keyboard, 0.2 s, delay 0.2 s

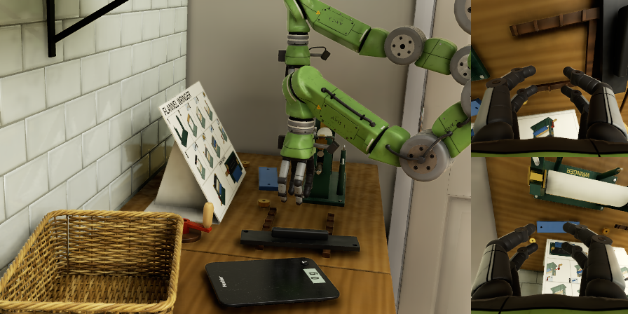R 185 308 1790, 3 100 -1, 1 -1 -100, 42, tips 18 -29 146, 18 29 147, -18 29 146, -18 -29 146. L 161 468 1414, 0 100 0, -37 0 -93, 42, tips 18 29 147, 18 -30 146, -18 -29 147, -18 28 147. Base. Camera 1442, 1 26 96, 100 -5 0

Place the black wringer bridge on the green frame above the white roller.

R> x1 B 10 -30 5.9
